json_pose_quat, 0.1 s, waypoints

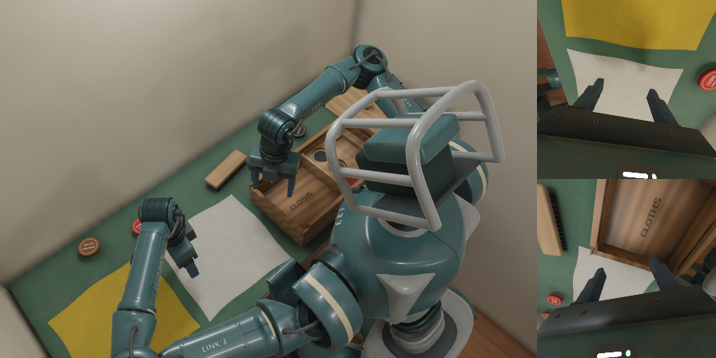R 342 34 120, 0 5 -100, -86 -51 -3, 76. L 360 300 79, -1 -8 -100, 99 -14 0, 76. Base. Camera -132 481 1013, 45 -41 -80, -69 -72 -2
{"right": {"position": [0.342, 0.034, 0.120], "rotation": [0.023, -0.869, 0.494, 0.010], "gripper": 0.076}, "left": {"position": [0.360, 0.300, 0.079], "rotation": [0.024, 0.754, 0.656, -0.030], "gripper": 0.076}, "base": [0.000, 0.000, 0.000]}

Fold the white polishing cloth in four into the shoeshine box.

{"right": {"position": [0.343, 0.054, 0.106], "rotation": [0.029, -0.813, 0.581, 0.014]}, "left": {"position": [0.361, 0.300, 0.069], "rotation": [0.023, 0.743, 0.669, -0.028]}, "base": [-0.001, 0.000, 0.000]}
